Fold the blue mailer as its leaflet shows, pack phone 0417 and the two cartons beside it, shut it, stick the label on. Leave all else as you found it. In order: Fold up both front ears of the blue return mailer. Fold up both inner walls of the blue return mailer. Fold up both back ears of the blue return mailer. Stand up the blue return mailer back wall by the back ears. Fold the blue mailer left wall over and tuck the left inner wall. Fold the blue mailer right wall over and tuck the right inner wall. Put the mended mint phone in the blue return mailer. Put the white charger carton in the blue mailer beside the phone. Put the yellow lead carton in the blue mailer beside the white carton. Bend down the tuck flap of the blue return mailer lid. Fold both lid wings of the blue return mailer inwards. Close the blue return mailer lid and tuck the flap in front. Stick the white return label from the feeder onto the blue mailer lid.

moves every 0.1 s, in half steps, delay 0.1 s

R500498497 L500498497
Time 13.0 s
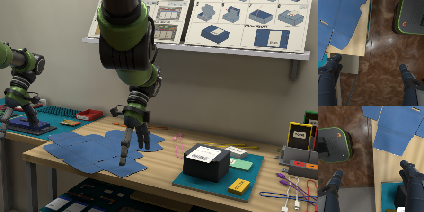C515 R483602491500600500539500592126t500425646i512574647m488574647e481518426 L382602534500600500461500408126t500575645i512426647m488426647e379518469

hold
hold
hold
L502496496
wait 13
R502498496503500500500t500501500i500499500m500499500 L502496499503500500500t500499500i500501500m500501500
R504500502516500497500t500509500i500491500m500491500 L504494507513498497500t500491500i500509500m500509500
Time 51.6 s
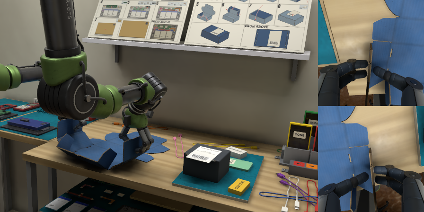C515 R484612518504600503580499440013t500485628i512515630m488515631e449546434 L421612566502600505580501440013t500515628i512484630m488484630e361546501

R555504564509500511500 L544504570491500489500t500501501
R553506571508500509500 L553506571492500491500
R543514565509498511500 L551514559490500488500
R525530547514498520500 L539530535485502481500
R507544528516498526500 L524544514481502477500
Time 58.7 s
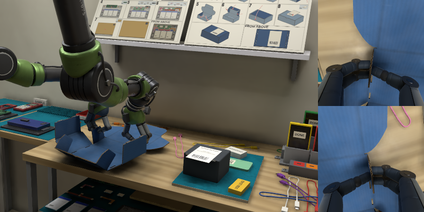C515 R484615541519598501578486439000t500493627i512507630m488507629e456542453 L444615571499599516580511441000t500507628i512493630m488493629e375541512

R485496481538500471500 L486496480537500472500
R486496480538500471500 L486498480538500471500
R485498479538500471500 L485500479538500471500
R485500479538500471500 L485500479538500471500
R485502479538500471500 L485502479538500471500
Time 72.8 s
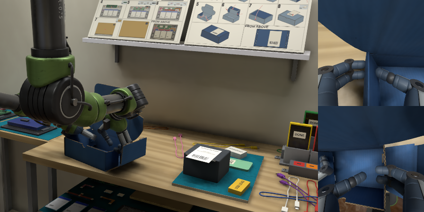C515 R465612527497595531581521445018t500482630i512517630m488517631e443547424 L439619561554565553574494433017t500516623i512483628m488482628e348547482

L497510503503494503500t500488496i500512495m500513495
Ri500510507 L500514503504492505500t500487495i500512495
L500518503505490506500t500487494i500513494m500513494
L500522503505490506500t500487495m500513494
Rm500503502 L501524502505490506500
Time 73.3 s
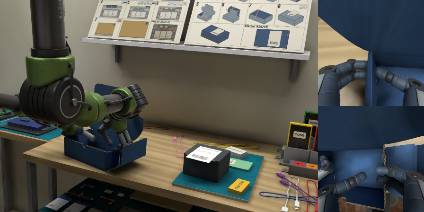C515 R465612527497595531581521445018t500482630i512517631m488518631e444547425 L438620561550565557577497436011t500514624i512486628m488486628e348547481

L503524500504492505500t500488494i500510496m500510496
Lt500492496i500508497m500508497
Rm500502502 Lt500495499i500505499m500505499
Lt500499501i500503500m500503500
Lt500502502i500501501m500501501
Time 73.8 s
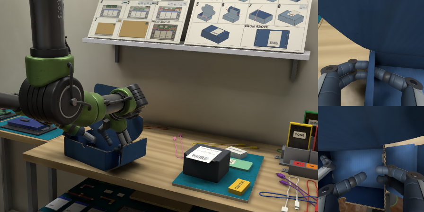C515 R464612527497595531581521445018t500482630i512517631m488518631e444547425 L437621562544568559580501440005t500510624i512488627m488488628e347547482

Ri500510505m500502501 Lt500503502i500499501m500500501
Rm500502501 Lt500504502i500499501m500499501
Ri500509505 Lt500504502i500498501m500499501
Rm500502502 Lt500497499i500503499m500503499
L504508502t500490493i500509495m500509495
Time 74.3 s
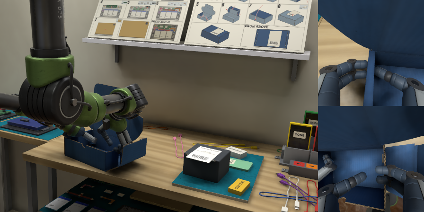C515 R465612527497595531581521445018t500482630i512517631m488517630e443547425 L438621561543568559580501440011t500514627i512486629m488486629e347547482

L503506503t500485489i500512493m500512493
L503504503506502495500t500489492i500511494
L503502500t500488493i500513494m500514494
hold
L504504502i500514493m500514493
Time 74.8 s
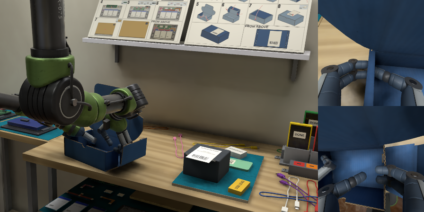C515 R465612527497595531581521445017t500482630i512517631m488516630e443547424 L437621562543568559580501440004t500509625i512488629m488488629e347547482

L504506502t500487491
L504510502
L504512502
L504516502
Rm500503503 L504520502
Ri500510505
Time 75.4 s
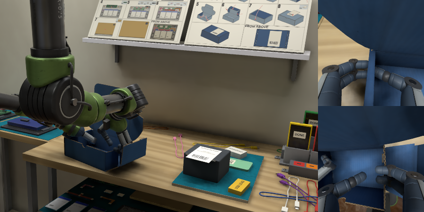C515 R465612527497595531581521445017t500482630i512517631m488516630e444547425 L437621562543568560580502440004t500509625i512488629m488489629e347547482

hold
Rm500504503 L504520502
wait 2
L504522502t500491495i500509496m500509496
Rm500505503 L503522503t500498499i500502499m500503499
L503524503t500501500i500499500m500499500
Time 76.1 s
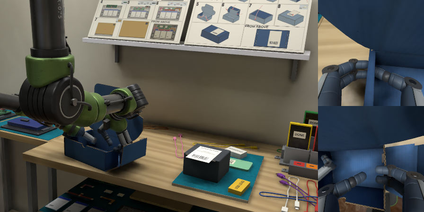C515 R465612527496595531581521445017t500482630i512517631m488516631e444547425 L437621562543568559580502440004t500509625i512488629m488489629e348547482

L501526504t500502500
L501526504t500501500i500499500m500499500
L501526504
L503528503
L503530503505500493500
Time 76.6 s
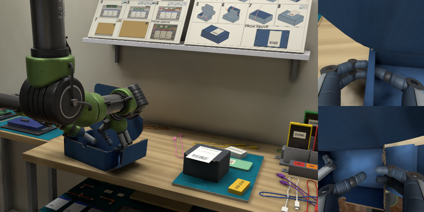C515 R465612527496595531581521445017t500482630i512517631m488517631e444547425 L437622562542568560580503440008t500512626i512487629m488487629e348547482

L501530502
hold
Rm500505503 Lt500499500
Lt500499499
hold
Lt500498499
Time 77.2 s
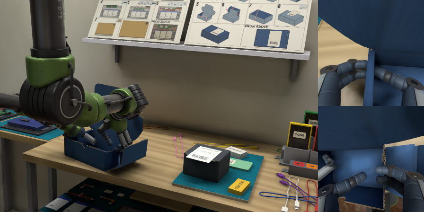C515 R465612527496595531581521446017t500482630i512517631m488517631e444547425 L437622562542568560579505439008t500512625i512487629m488487629e348547483

R496506498t500492500i500519503m500514502 L500528500t500505504i500503501m500504501
R492476499t500485500i500528502m500524501 L500524500
R498450494501502502500t500486500i500530501m500525500 L500520500i500500501
R518430488505504496500i500523499m500521499 L500516500t500499500i500500499m500500499
R535420479509506492500i500505498m500503499 L502514499t500493496i500503498m500503497
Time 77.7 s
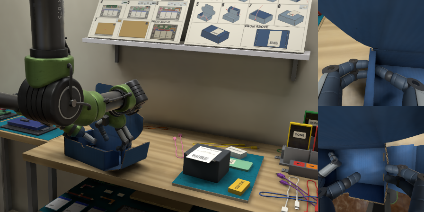C515 R464607526496595531581521445053t500469630i512541633m488538632e443547424 L437622562541568560579505440010t500516629i512488630m488490631e348547482

R542422476510506490500i500490498m500493499 Lt500488493i500507496m500507495
R538436480510504490500i500486499m500490500 Lt500489493i500508496m500508495
R524462488 Lt500490494i500508497m500509496
Lt500490494
Rm500498500
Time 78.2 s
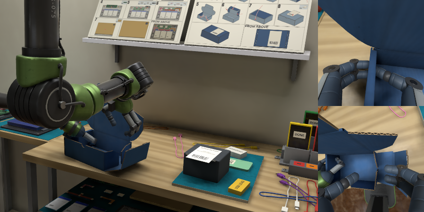C515 R471594522502593537580520444050t500467630i512535631m488534631e440547418 L437622562542569559580502440004t500511627i512490629m488490629e348547482

Li500508496m500509495
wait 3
R500502503
R500504503
hold
R500502503
hold
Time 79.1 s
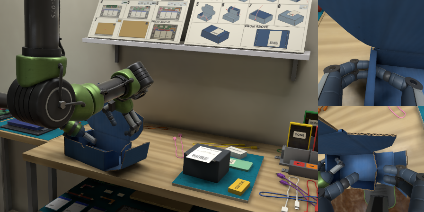C515 R471594522503593537580520444048t500467630i512533631m488532631e440547418 L437622562542569559580502440004t500511627i512490629m488490630e348547482

hold
R537506472501498507500
R574512442503498516500
R603520418505496522500
R609528416507494525500
R600544423513492528500
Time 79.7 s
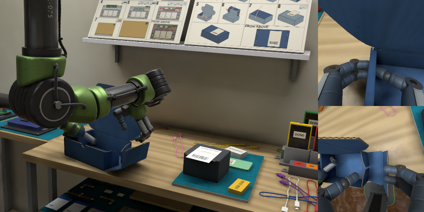C515 R480596515496592538579526445048t500467630i512533631m488532631e439547420 L437622562542569559580502440004t500511627i512490629m488490630e348547482

R581560438517492530500
R537568472521490535500
R492568506521490535500
R452550539517492530500
R431532554513494523500
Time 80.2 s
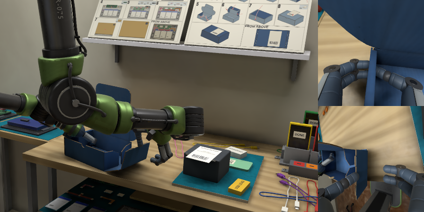C515 R493607504472583548574551456048t500467630i512533631m488532631e450547428 L437622562542569559580502440004t500511627i512490629m488490630e348547482

R425530556521494514500
R427536550532492507500
R439522539534494501500
R451500535529496494500
R456484538521500488500
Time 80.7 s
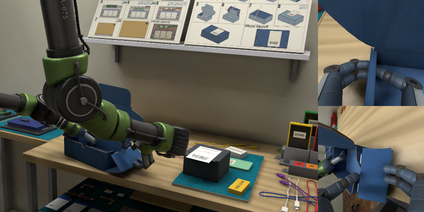C515 R479614515461570560570565470048t500467630i512533631m488533630e452546431 L437622562542569559580502441004t500511627i512490629m488490630e348547482

R457484545518502480500
R461490550511506476500
R467496548506510469500
R476502543499514467500
R484508537496518464500m500501501
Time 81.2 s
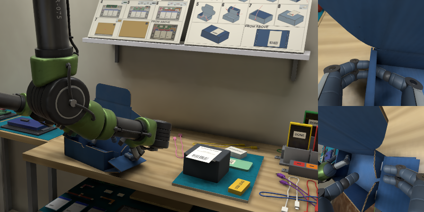C515 R470611525474568568579555475048t500467630i512533631m488531630e445547427 L437622562542569559580502441004t500511627i512490629m488490630e348547482

R493514529494522464500
R499518524495522463500
R504520517496522464500
R505522516496522464500
R507522515499524464500
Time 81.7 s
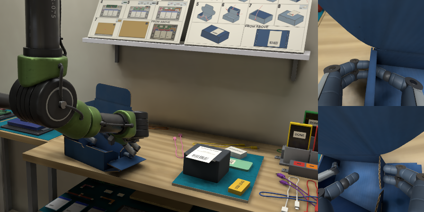C515 R470615530504574567586532460048t500467630i512533631m488531631e440547419 L437622562542569559580502441004t500511627i512490629m488490630e348547482

R508520516501524463500m500502501
R508518516502524465500
R508516516502524467500
R507512512501518476500
Rm500502501
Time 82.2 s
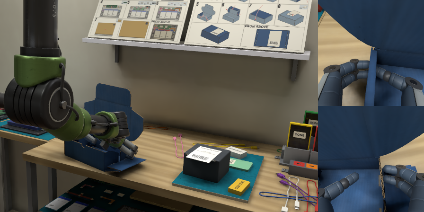C515 R472618533534569564583510445048t500467630i512533631m488532631e440546415 L437622562542569559580502441004t500511627i512490629m488490630e348547482

hold
hold
hold
R496480495497500503500m500502501
R491456489494500508500
R488434482486498514500
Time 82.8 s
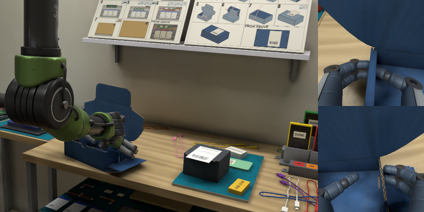C515 R473618533538568562582507443048t500467630i512533631m488532631e440546414 L437622562542569559580502441004t500511627i512490629m488490630e348547482

R487428477481498521500
R488430473474496529500
R490438469468496537500
R495448468463494543500m500500499
R499460470461494547500m500499499
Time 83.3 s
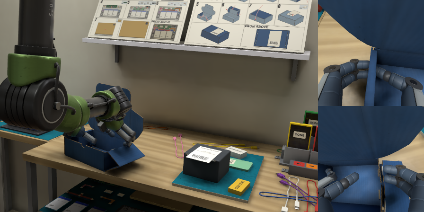C515 R470604528524582553581512443049t500467630i512533631m488534632e438546411 L437622562542569559580502440004t500511627i512490629m488490630e348547482

R501474479469494535500
Rm500499500
R499496498494498508500
hold
hold
